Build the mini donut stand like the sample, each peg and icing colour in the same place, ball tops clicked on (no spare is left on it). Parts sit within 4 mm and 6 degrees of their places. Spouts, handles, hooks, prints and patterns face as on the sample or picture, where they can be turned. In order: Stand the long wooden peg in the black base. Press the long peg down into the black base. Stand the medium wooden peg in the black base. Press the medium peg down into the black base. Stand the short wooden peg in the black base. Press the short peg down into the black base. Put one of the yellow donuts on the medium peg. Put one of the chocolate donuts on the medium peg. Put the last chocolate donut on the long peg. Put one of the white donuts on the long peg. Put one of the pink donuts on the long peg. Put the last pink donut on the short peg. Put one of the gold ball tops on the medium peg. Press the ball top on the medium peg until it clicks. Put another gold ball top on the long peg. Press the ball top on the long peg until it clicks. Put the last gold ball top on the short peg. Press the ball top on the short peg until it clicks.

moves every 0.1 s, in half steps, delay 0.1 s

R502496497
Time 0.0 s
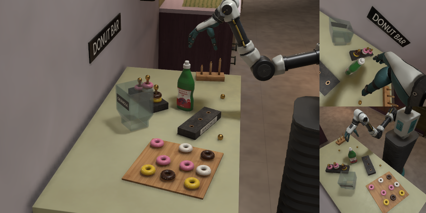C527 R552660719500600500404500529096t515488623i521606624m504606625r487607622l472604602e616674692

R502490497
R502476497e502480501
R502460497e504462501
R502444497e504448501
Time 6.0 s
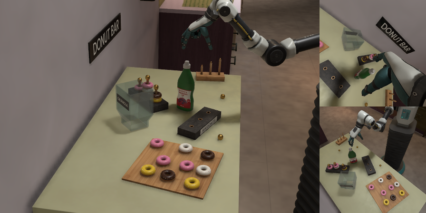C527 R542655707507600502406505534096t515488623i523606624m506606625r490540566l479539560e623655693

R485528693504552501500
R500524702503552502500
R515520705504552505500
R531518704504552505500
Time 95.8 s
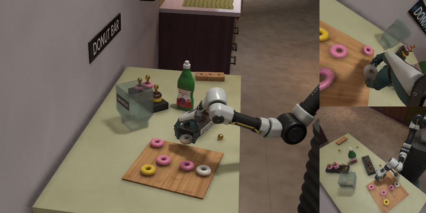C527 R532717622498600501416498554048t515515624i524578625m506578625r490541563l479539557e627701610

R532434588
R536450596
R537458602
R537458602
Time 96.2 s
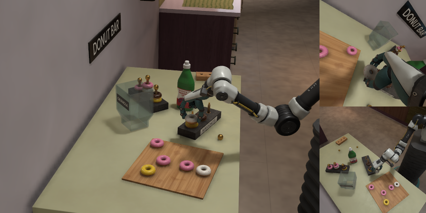C527 R539705641499600501416498554048t515515624i524578625m506578625r490541563l479539557e628700631

R535458601
R535460601
R534470595
R531482583
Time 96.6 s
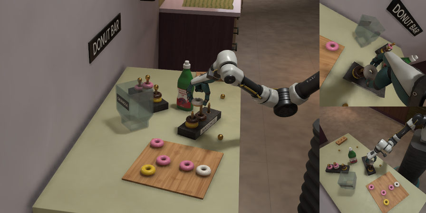C527 R546698663499600501416498554048t515515624i524578625m506578625r490541563l479539557e638690661

R520504550
R510520520t499503500m500498500l500501499
R502518501
hold
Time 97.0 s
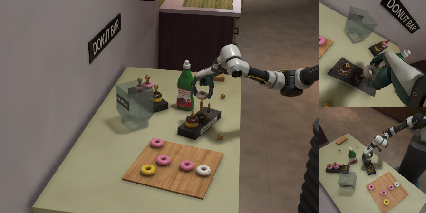C527 R550700673499600501416498554047t515515624i524578625m506578625r490541563l479540557e645684672

R500500497
hold
hold
R501506498
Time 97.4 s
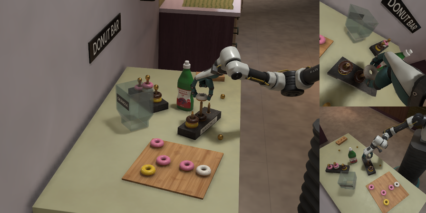C527 R550700673499600501416498554047t514516624i524578626m506578625r490541563l479540556e645684672

R501518498
R501524498
R501526498
R501530498
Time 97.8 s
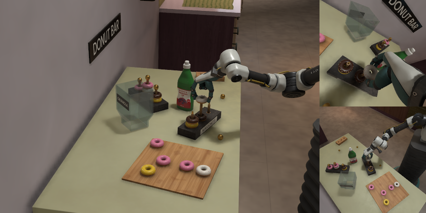C527 R550705673499600501416498554047t514516624i524578626m506578625r490541563l479540556e646686671

R501536498
R500544497
R500548497
R500542497
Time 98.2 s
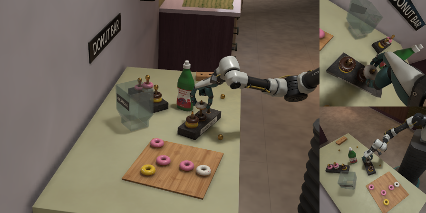C527 R550713673499600501416498554047t514516624i524578626m506578625r490541563l479540556e648691667

R501532498i500498500
R502516497t500501500i500499500m500499500
Rt500499500i500501500m500501500
R501498498t500496500i500504500m500504500
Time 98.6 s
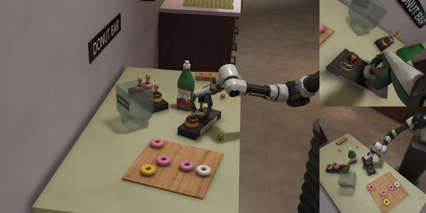C527 R550720673499600501416498554047t514516624i524577626m506578625r490541563l479540556e650693666

Rt500494500i500506500m500506500
Rt501493500i500507500m500507500r500500502l500500501
Rl500500502
Rt501498500
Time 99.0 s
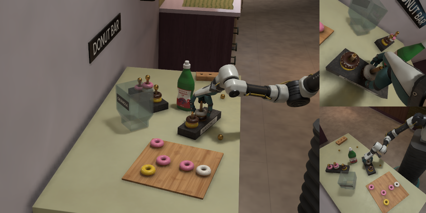C527 R550720673499600501416498554060t514509624i524584626m506584625r490541563l479540557e650693666

Rr500500502
Rl500499501
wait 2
Rl500500501
hold
R500496497
hold
R501498496
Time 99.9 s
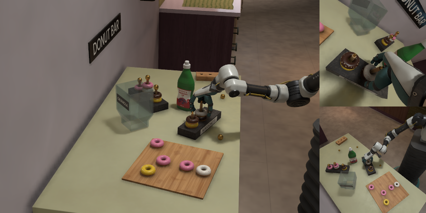C527 R550720673499600501416498554062t515508624i524585626m506586625r490541566l478539560e649693665

hold
hold
R501482498
R501462498
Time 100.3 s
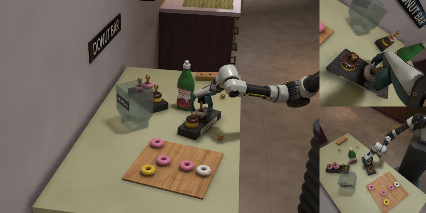C527 R550720673499600501416498554062t515508624i524585626m506586625r490541566l478539560e649693666

R500434497
R498416493
R489428472500496500500
R476454445500490500500
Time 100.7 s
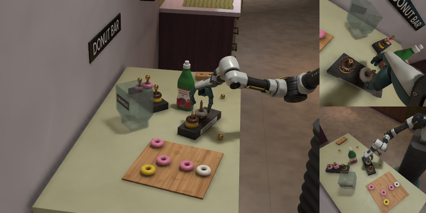C527 R549706672498600501416498554062t515508624i524585626m506586625r490541566l478539560e644688668

R461486419500484500500
R452510407500482500500
R449524400500482500500
R452524403500482500500
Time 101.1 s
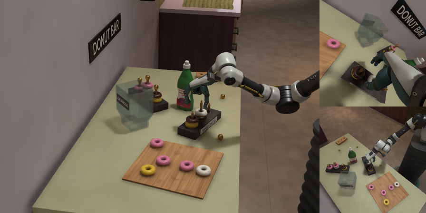C527 R540705655498600500410498544062t515508624i524585626m506586625r490541566l478539560e632697644

R454522404502482501500
R455522407502482501500
R454524404500482500500
R452522403499482502500
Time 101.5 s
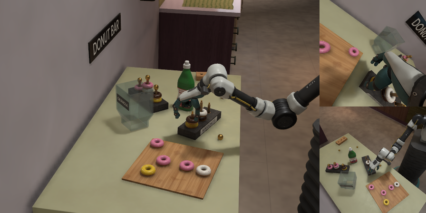C527 R530711635499600501405498532062t515508624i524585626m506586625r490541566l478539560e624698623

R452522403499482502500
R452522403499482502500
R452522403502482501500
R454522404502482501500
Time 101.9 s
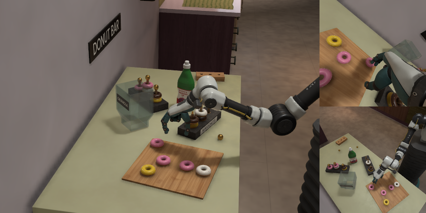C527 R519716615499600500402499519062t515508624i524585626m506586625r490541566l478539560e618694608

R458522409499482502500
R464520421499484502500
R475522447499490502500
R489524472
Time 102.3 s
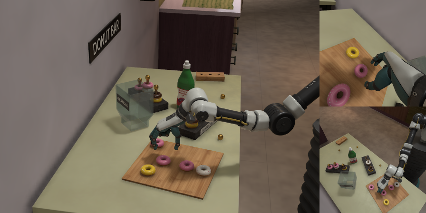C527 R509721597499600500400499506062t515508624i524585626m506586625r490541566l478539560e613687599

R500516490500498500500
R502502497
hold
hold
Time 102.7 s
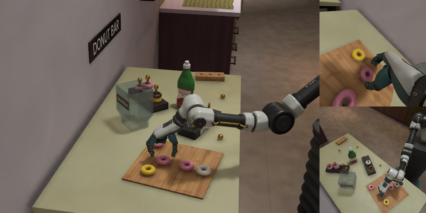C527 R508725595499600500400499505062t515508624i524585626m506586625r490541566l478539560e612686598

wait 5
R503496500
hold
hold
R506510499
R507524500500500503500t500505500i500495500m500495500
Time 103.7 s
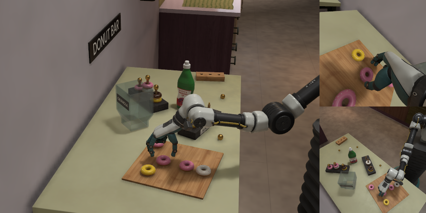C527 R508725595499600500400499505062t515508624i524585626m506586625r490541566l478539560e613687598

R507532500
R504530501m500495500
R503516500t500504500i500495500m500495500
R501504498500500500500t500504500i500495500m500495500
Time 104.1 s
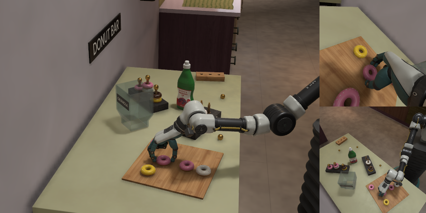C527 R509732596498600500400498505052t515513624i524580626m506580626r490541566l478539560e614688599

Rt500499500i500495500m500495500
Rt500502500i500499500m500499500
Rt500503500r500500499l501500499
Rt500505500i500499500m500500499r500500498l501500498
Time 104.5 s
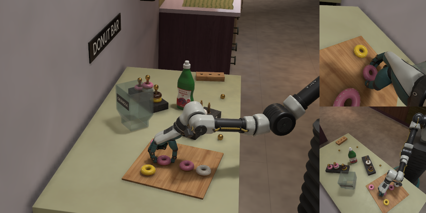C527 R509732596498600500400498505050t515512625i524578626m506578626r490541566l478539560e614688599

R503494500r500500497
R503482500m500498500l500500498
R504466501
R510444513500502500500
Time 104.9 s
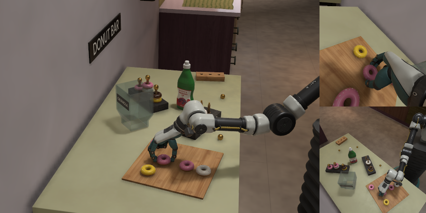C527 R509729596498600500400498505049t515514625i524578626m506577626r490540563l479539557e614688599

R519430529500506500500
R531434553500512500500
R541448573500514500500
R547460584501516498500
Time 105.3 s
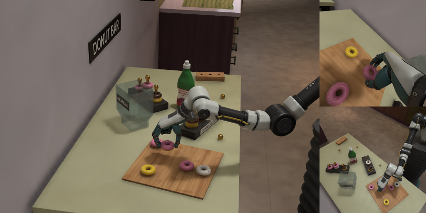C527 R515716606497600500401497512048t515514625i524578626m506577626r490540563l479539557e616692604

R549464588501518498500
R549466588500518500500
R547466587500516500500
R547466587500518500500t501504499i499498499
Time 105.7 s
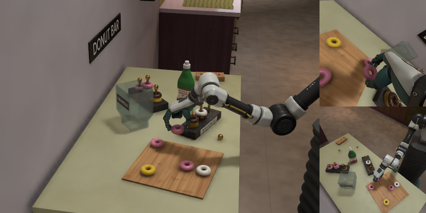C527 R525710625497600500403497525048t515514625i524578626m506577626r490540563l479539557e621697617

R547466587500518500500
R549466588501518498500
R549466588501516498500
R549466588500516500500
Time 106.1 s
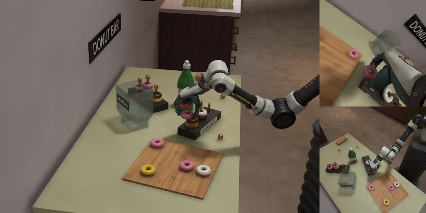C527 R535703644498600501407498537047t516515624i523577625m506577626r490540563l479539557e627698635

R547466587500518500500
R547466587498518499500
R547468587500518500500
R543480579500516500500
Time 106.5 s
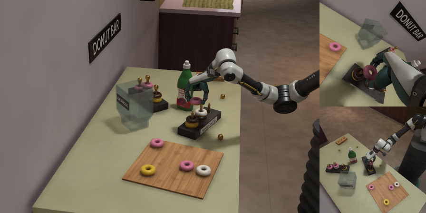C527 R545697663498600501413498549047t516515624i523577625m506577626r490540563l479539557e636691659

R537494567500512500500
R524510538500508500500
R510520513
R501518498t499502500i500498500m500498499
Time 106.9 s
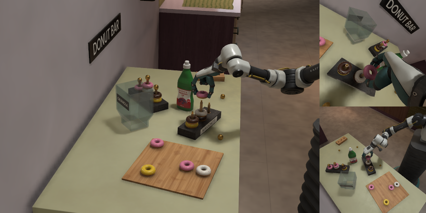C527 R551699673498600501416498554047t516515624i523577625m506577626r490540563l479539557e646683674

hold
hold
hold
R500506500
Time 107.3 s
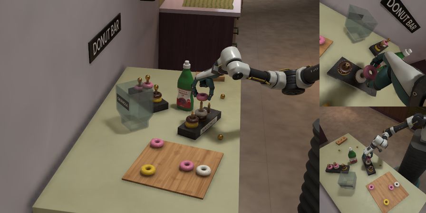C527 R550700673498600501416498554046t515515624i523577625m506576625r490540563l479539557e646683673

R501518498501500498500
R500524497
R500526497
R500532497
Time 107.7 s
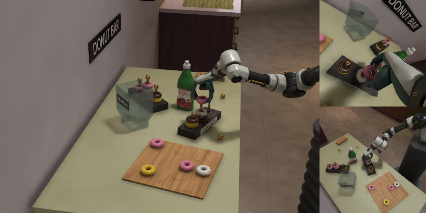C527 R550705673498600501416498554046t515515624i523577625m506576625r490540563l479539557e647686671

R501538498
R501536498
R502530497i500499500
R501516496t500501500i500499500m500499500
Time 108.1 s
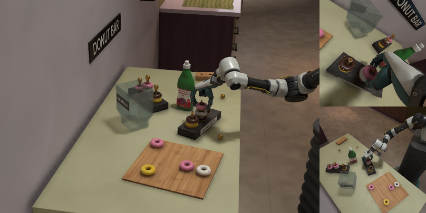C527 R550713673499600501416498554046t515515624i523577625m506576625r490540563l479539557e648690668

Rt500499500i500501500m500501500
Rt500496500i500503500m500503500
R501496498t500494500i500506500m500506500
Rt500493500i500507500m500508500r500500501l500500501
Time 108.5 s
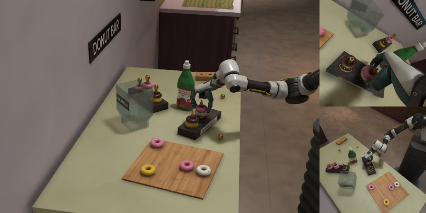C527 R550714673498600501416498554053t515512624i524580625m506579625r490540563l479539557e649690668

Rt500496500r500500502l500500502
Ri500503500
Rr500500502
Rl500500501
R500496497
hold
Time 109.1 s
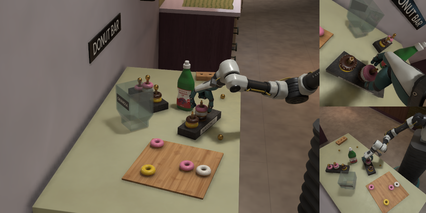C527 R550714673498600501416498554062t514508624i524585625m506585625r490540566l478539559e649690668

hold
hold
R502482497
R501464496
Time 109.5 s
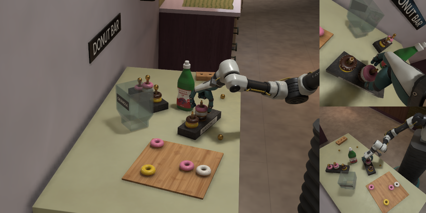C527 R550713673499600501416498554062t514508624i524585625m506585625r490540566l478539559e648690668

R498438493
R492428484500498500500
R478456456500496500500
R460498426500494500500
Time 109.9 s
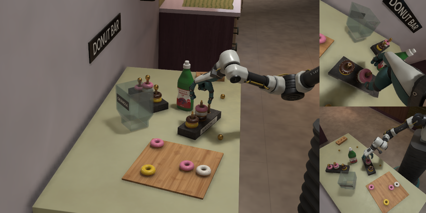C527 R548702669498600501415498553062t514508624i524585625m506585625r490540566l478539559e642689665

R448524409500494500500
R441530409500492500500
R437532414500492500500
R435530420500492500500
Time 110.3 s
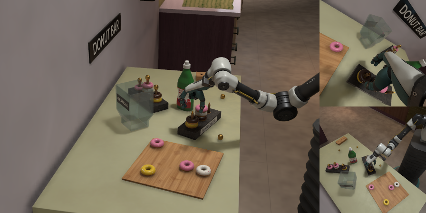C527 R535708651499600501413499549062t514508624i524585625m506585625r490540566l478539559e628698638

R430530423500492500500
R427530431502492501500
R422530435502492501500
R416530438500492503500
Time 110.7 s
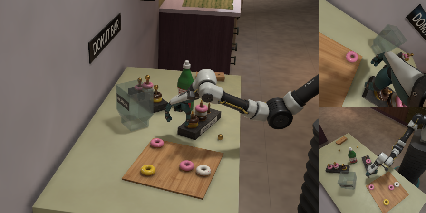C527 R519715636499600501410499543062t514508624i524585625m506585625r490540566l478539559e617693620

R418526447500494503500
R426526458499494502500
R449526472
R475526487
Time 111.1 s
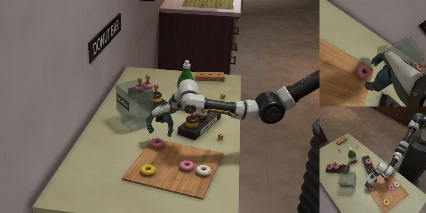C527 R503722627499600501408499539062t514508624i524585625m506585625r490540566l478539559e606681612

R494516495500500503500
hold
hold
hold
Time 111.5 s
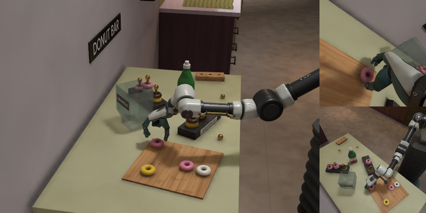C527 R502724627498600501408498539062t514508624i524585625m506585625r490540566l478539559e605680611

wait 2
R504496501
hold
R504496501
hold
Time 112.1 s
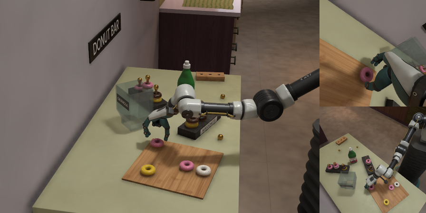C527 R502724627498600501408498539062t514508624i524585625m506585625r490540566l478539559e606680611

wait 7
R502496497
hold
hold
hold
hold
hold
hold
R506510499
R506524499t501506500i500494500m500495500
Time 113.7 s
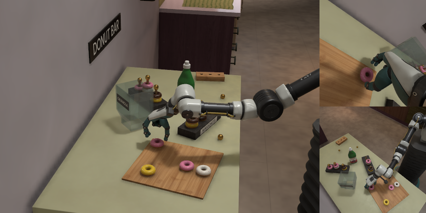C527 R502725627498600501408498539062t514508624i524585625m506585625r490540566l478539559e606680611

R506532499
R504528498t500506500m500495500
R504518498t500505500i500495500m500495500
Rt500504500i500495500m500495500
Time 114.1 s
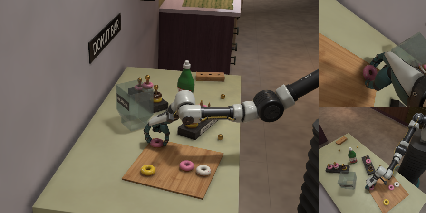C527 R502732627498600501408498539051t515513624i524579625m506579625r490540566l478539559e606681611

Rt500499500i500500501m501500500
Rt500502500r500500499l501500499
Rt500503500m500501500r500500498l501500498
Rt500504500i500498499m499498500
R503494500r500500498l500500498
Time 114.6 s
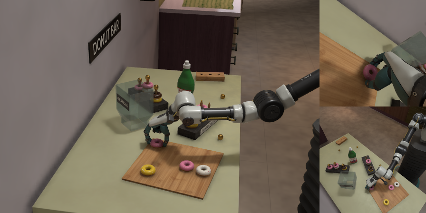C527 R502732627498600501408498539050t515514624i524579626m507580625r490540564l479539558e606681611

R503482500m500497500
R503464500
R504438501500502500500
R510418507500504500500
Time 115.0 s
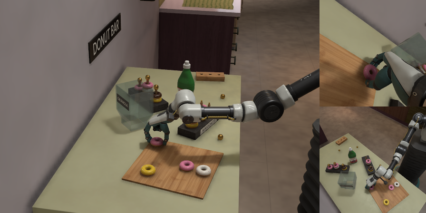C527 R503727627498600501408498539049t515514624i524578625m506578625r491540563l479539557e606681612

R523408519500508500500
R535408533500514500500
R549422548500520500500
R558438563500524500500
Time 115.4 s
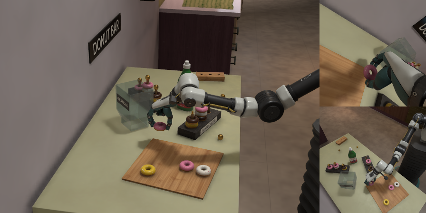C527 R507709632498600501411498546048t515514624i524578625m506578625r491540563l479539557e608684616

R568458570501528498500
R573470576501532498500
R573478576500532500500
R572480578500530500500
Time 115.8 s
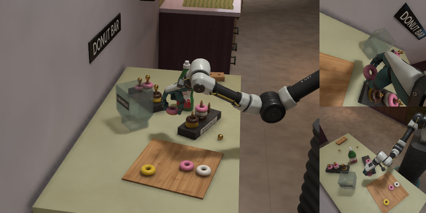C527 R522702647498600501423498564048t515515624i524578625m506578625r491540563l479539557e615690626

R572480578500530497500
R573480576500532497500
R573480576500532500500
R573480576500532500500
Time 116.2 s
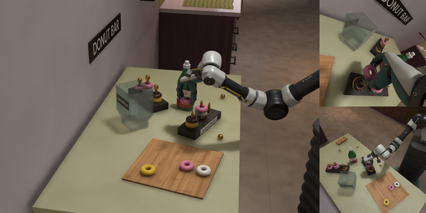C527 R537698664499600501439498579048t515515624i524578625m506578625r491540563l479539557e623692642

R573480576501532498500
R573482576501530498500
R568500573500530500500
R564520568500528500500
